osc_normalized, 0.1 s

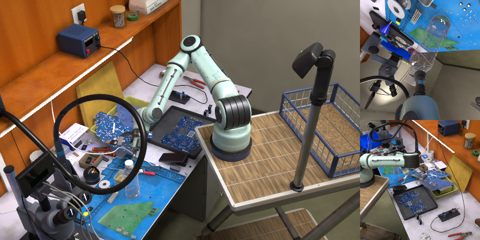R 662 -143 171, 44 73 -53, -79 4 -61, 40. Camera 775 1071 1356, -20 -75 -63, -96 27 -2

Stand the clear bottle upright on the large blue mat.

[-0.045, -0.073, 0.062, 0.000, 0.000, 0.000, -1.00]
